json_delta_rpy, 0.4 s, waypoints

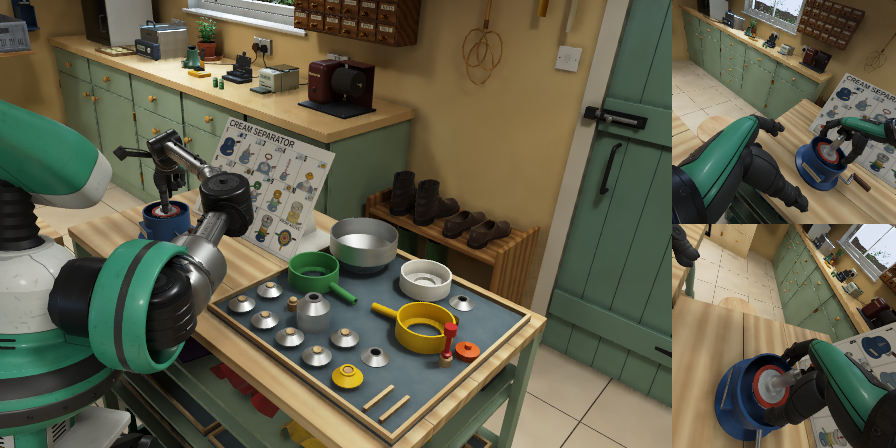R 679 70 109, 1 2 -100, 91 40 2, 76, tips 15 1 125, 24 92 126, 6 92 125, -10 40 66, -22 39 59. L 577 242 171, 25 -78 -57, -95 -31 1, 96, tips 15 12 123, 23 -106 124, 6 -106 125, -10 -40 66, -21 -39 60. Base. Camera -562 -569 738, 88 13 -45, 17 -98 5

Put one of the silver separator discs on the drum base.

{"right": {"position": {"x": -15.5, "y": -16.1, "z": 75.0}, "rotation": {"roll": 0.0, "pitch": 0.0, "yaw": 3.7}, "grip": 0.72, "thumb": {"thumb_x": 0.0, "thumb_y": 4.0, "thumb_z": 0.0}, "index": {"index_x": 0.0, "index_y": -3.0, "index_z": 0.0}, "middle": {"middle_x": 0.0, "middle_y": -5.3, "middle_z": 0.0}, "ring": {"ring_x": 0.0, "ring_y": 0.0, "ring_z": 0.1}, "little": {"little_x": 0.2, "little_y": 0.0, "little_z": 0.0}}, "left": {"position": {"x": -0.4, "y": 0.0, "z": 0.4}, "thumb": {"thumb_x": 0.0, "thumb_y": -0.3, "thumb_z": 0.1}, "index": {"index_x": -0.6, "index_y": -0.1, "index_z": 0.0}, "middle": {"middle_x": -0.5, "middle_y": 0.0, "middle_z": 0.0}, "ring": {"ring_x": -0.1, "ring_y": 0.0, "ring_z": 0.0}, "little": {"little_x": 0.6, "little_y": 0.1, "little_z": 0.5}}, "base": {"forward": -0.1, "left": 0.0, "turn_left": 0.0}}
